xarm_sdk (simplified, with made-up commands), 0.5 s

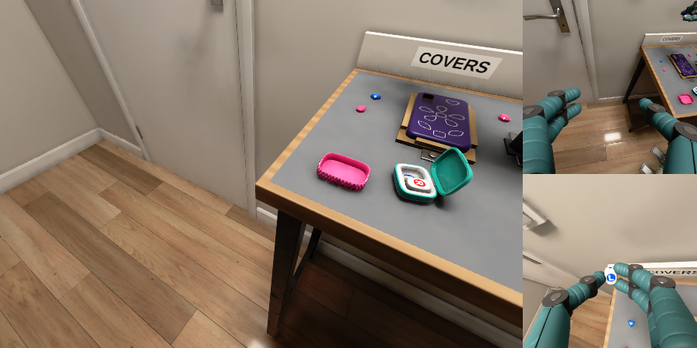R 587 -301 201, 83 -8 -55, -35 -85 -41, 9, tips 0 -13 146, 12 13 147, -12 13 146. L 521 198 246, 52 -57 -64, -73 -68 1, 74, tips 0 46 146, 12 -45 147, -12 -45 147. Base. Head -6 45. Camera 192 -5 192, 71 -7 -71, -10 -99 0
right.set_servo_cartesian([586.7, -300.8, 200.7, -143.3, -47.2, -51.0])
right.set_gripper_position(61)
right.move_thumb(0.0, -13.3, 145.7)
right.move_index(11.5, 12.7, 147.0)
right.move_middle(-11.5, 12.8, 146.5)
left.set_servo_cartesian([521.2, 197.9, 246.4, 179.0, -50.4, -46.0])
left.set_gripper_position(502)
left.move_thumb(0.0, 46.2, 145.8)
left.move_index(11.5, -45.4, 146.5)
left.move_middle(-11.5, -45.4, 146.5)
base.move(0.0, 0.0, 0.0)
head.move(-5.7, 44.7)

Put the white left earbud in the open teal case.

right.set_servo_cartesian([584.0, -304.1, 201.5, -143.0, -47.2, -51.3])
right.set_gripper_position(0)
right.move_thumb(0.0, -4.3, 142.4)
right.move_index(11.5, 5.0, 143.9)
right.move_middle(-11.5, 7.3, 144.1)
left.set_servo_cartesian([518.4, 194.4, 248.8, 179.4, -50.4, -46.3])
left.set_gripper_position(506)
left.move_thumb(0.0, 46.5, 145.8)
left.move_index(11.5, -45.8, 146.5)
left.move_middle(-11.5, -45.8, 146.5)
base.move(-41.9, -45.1, -7.5)
